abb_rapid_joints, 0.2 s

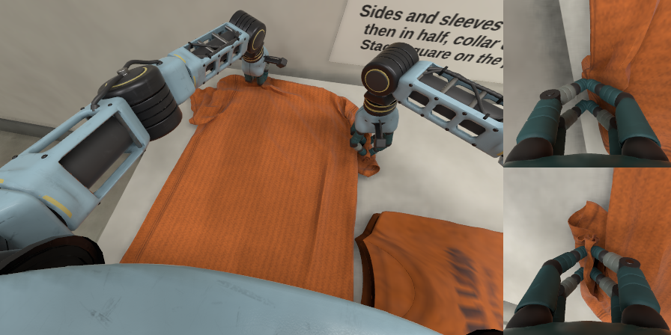R joints 75 37 -83 90 69 -100 -39, 509 -209 830, 0 -26 -97, -2 97 -26, 0, tips 19 -5 132, 19 12 132, -19 9 132, -19 -6 132. L joints 75 4 -72 30 58 -57 19, 731 114 817, 48 -7 -88, -87 12 -48, 0, tips 18 5 130, 19 -5 131, -19 -5 132, -19 5 131. Torso joints 627. Base. Head 12 60. Camera 119 13 1309, 48 10 -87, 20 -98 0
T_ROB_R: MoveAbsJ [75.5,36.8,-82.9,90.2,69.1,-99.9,-38.6], vmax, fine, tool0;
T_ROB_R: g_MoveTo 0.3;
T_ROB_R: Set_thumb [18.5,-4.9,132.2];
T_ROB_R: Set_index [18.6,11.5,131.9];
T_ROB_R: Set_middle [-18.6,9.4,132.3];
T_ROB_R: Set_ring [-18.6,-6.4,132.4];
T_ROB_L: MoveAbsJ [74.5,4.1,-72.0,29.9,58.4,-57.0,19.4], vmax, fine, tool0;
T_ROB_L: g_MoveTo 0.0;
T_ROB_L: Set_thumb [18.5,4.8,130.1];
T_ROB_L: Set_index [18.6,-4.7,131.3];
T_ROB_L: Set_middle [-18.6,-4.8,131.7];
T_ROB_L: Set_ring [-18.6,4.8,131.3];
Set_torso [626.6];
Set_base [0.0,0.0,0.0];
Set_head [11.6,60.2];

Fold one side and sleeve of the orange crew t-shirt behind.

T_ROB_R: MoveAbsJ [77.3,39.0,-81.2,92.0,70.7,-100.4,-44.1], vmax, fine, tool0;
T_ROB_R: g_MoveTo 0.0;
T_ROB_R: Set_thumb [18.6,18.7,117.4];
T_ROB_R: Set_index [18.6,-22.2,111.1];
T_ROB_R: Set_middle [-18.6,-24.4,110.3];
T_ROB_R: Set_ring [-18.6,26.5,109.5];
T_ROB_L: MoveAbsJ [74.5,3.9,-71.9,29.4,58.5,-56.8,19.2], vmax, fine, tool0;
T_ROB_L: Set_thumb [18.1,-13.9,118.9];
T_ROB_L: Set_index [18.6,26.3,109.4];
T_ROB_L: Set_middle [-18.6,27.3,109.6];
T_ROB_L: Set_ring [-18.6,-26.1,109.7];
Set_base [-0.1,0.0,0.0];
Set_head [11.5,60.2];
